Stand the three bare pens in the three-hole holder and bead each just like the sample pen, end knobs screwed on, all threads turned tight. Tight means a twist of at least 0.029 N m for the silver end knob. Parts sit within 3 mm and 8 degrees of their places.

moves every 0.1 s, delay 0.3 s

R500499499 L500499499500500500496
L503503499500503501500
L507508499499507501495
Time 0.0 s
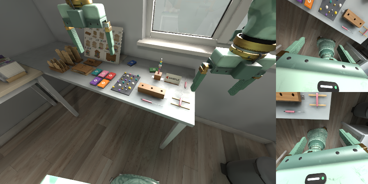C548 R565556302500600500599500484110e623517261 L466540336500600499599500484110e408503297

R500500500 L512514499499511502500
L516519499499515503494
L519521499498517503500
L520521499498518503494
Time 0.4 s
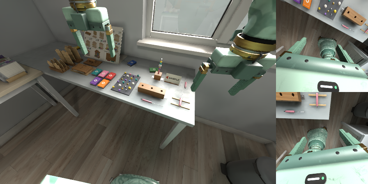C548 R565556302500600500599500484110e623517261 L468542336499600498597501477101e409504298

L519521499499518504500
L519521499499518503494
L519521499498518503500
L519521499498517503494
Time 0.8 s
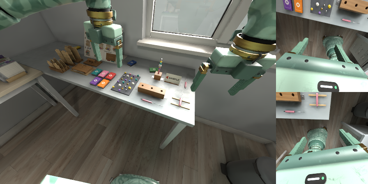C548 R565556302500600500599500484110e623517261 L476551335493600497588505453089e416508304

L519521499498517503500
L519521499499517503494
L518521499499518503500e520519509
L518521499499518503494e522521509
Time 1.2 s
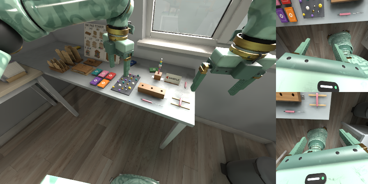C548 R565556302500600500599500484110e623517261 L485562335486599496570507429077e426516310

L519522499498517503500e522520507
L519522499498517504494e524520506
L519521499499518504500e523519504
L519521500499518503494
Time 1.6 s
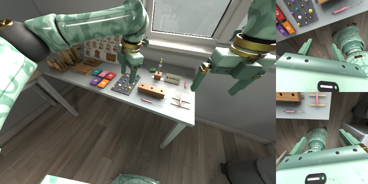C548 R565556302500600500599500484110e623517261 L492570335481598498551508414065e433522312

L519520500499517503500
L519521500499517503494
L519521500499518503500
L519521500498518503494
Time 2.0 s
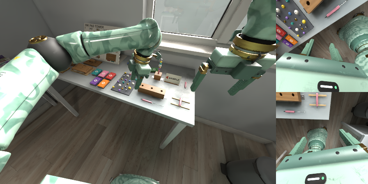C548 R565557302500600500599500484110e623517261 L502581335475597502523508403053e446533314

L519521499498517503500
L520521500499517503494
L520521500499518503500
L519521500499518503496e521517494
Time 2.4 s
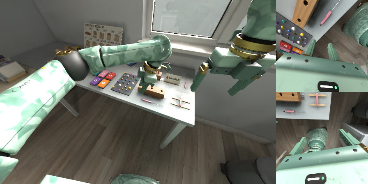C548 R565557302500600500599500484110e623517261 L510591335471596506496505400041e456541313

L518524500499517503500e519516493
L517527501499515502500
L513526500500511501500
L506521500500506501500
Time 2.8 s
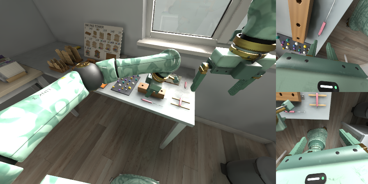C548 R565556302500600500599500484110e623516261 L518599335469595510473502404031e463547311

L502513500
L500505500
hold
hold
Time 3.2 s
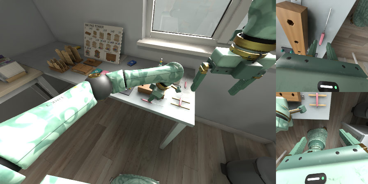C548 R565556302500600500599500484110e623517261 L522610335468594513460499409031e470556307

hold
hold
L500499499
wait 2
L500509499500501500494
L500518500500501500490
L500519500
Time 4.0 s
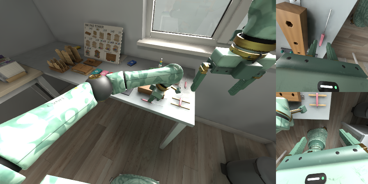C548 R565556302500600500599500484110e623517261 L522610335468594514460500408031e470557307

L500515499
L500508499
hold
hold
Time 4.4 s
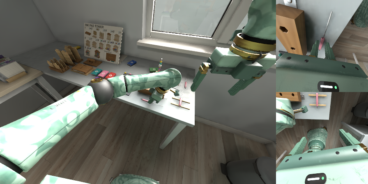C548 R565556302500600500599500484110e623517261 L522616335468594514459499409021e470560306

L500500499501500500487
hold
hold
L500499500
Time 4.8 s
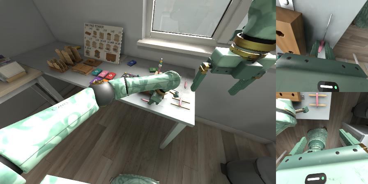C548 R565556302500600500599500484110e623517261 L522618335469594514459500409021e471562305

L500498500500500499500
L501490500500498495496
L501482500501496491500
L500477502501493487500
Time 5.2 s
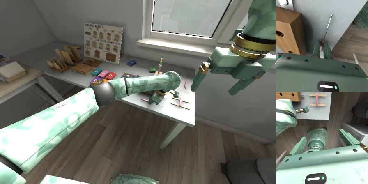C548 R565556302500600500599500484110e623517261 L522618335469594514459500409012e471562305

L500477503501492485500
L499479505501492484500
L498482507502492483500
L497485509502491483500
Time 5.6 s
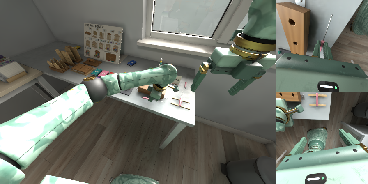C548 R565556302500600500599500484110e623517261 L523610336482597514467507406012e464560308

L497487509502492483500
L496488510502492483500
L495489510502492483500e476515495
L495489511502492483500
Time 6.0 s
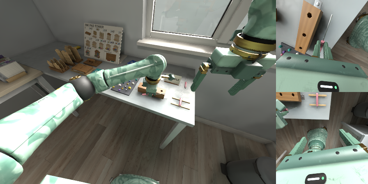C548 R565556302500600500599500484110e623517261 L522603339508598516484517403012e449561311

L495490511502492484500
L495490511502492483500
L495489511502492483500
L495489511502492483500
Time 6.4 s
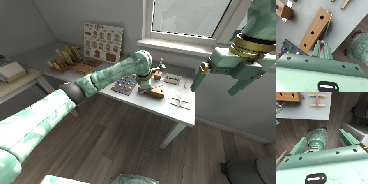C548 R565557302500600500599500484110e623517261 L520598344530593521501522402012e439568309

L495489512502491483500
L495488512502491483500
L494488512502492483500
L494488511502492483500
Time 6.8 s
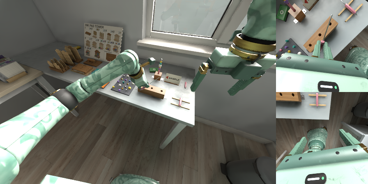C548 R565557302500600500599500484110e623517261 L518594349547584527516522404012e432572306

L494488511503492483500
L494488512503492483500
L493488512502492483500
L493490511502491483500
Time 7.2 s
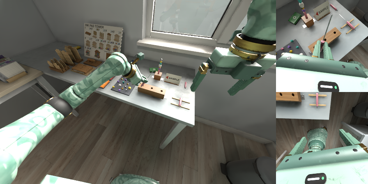C548 R565557302500600500599500484110e623517261 L516589355564567537536517408012e424580300

L494493510502491484500
L496499508502492484500
L497503506502493485500
L498505503502494489500
